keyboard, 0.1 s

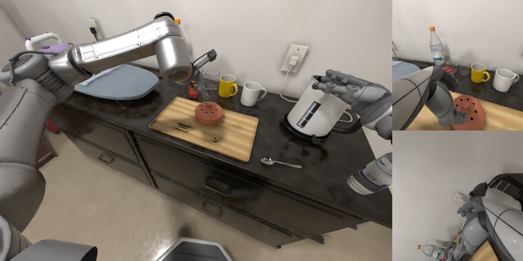R 324 183 347, -69 -4 72, 71 20 68, 104, tips 9 -10 133, 25 112 135, 7 113 135, -11 113 131. L 34 312 498, 48 87 13, 23 3 -97, 58, tips 13 -14 134, 26 -88 136, 7 -88 135, -11 -43 71. Camera 465, 0 73 68, 100 0 0

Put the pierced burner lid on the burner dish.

L> a6 r13 s7
